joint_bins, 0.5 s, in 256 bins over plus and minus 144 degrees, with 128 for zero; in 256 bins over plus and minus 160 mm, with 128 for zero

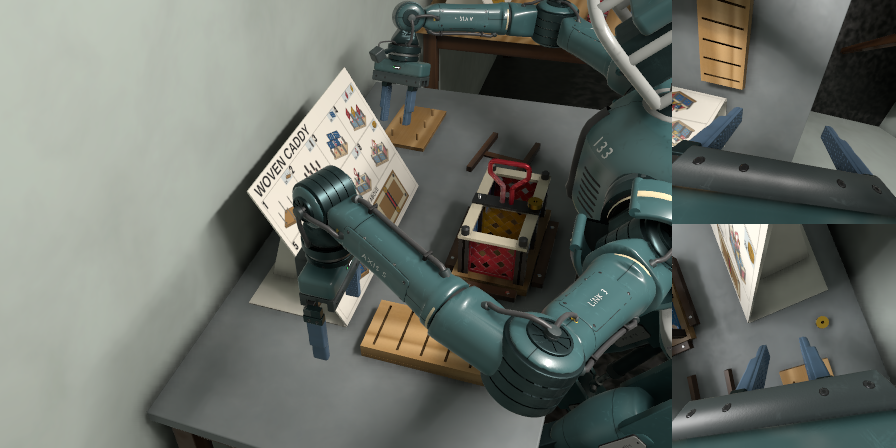R joints 88 50 -81 75 -73 85 -55, 549 -269 115, 3 39 -92, 98 -17 -4, 42. L joints 130 70 -113 98 105 -103 27, 417 398 215, 0 0 -100, 0 100 0, 110. Torso joints 281. Base. Camera 116 1028 954, 32 -70 -63, -93 -36 -8

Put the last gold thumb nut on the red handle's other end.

124 111 131 93 132 131 102 98 128 128 128 128 128 128 128 255 128 128 128 128
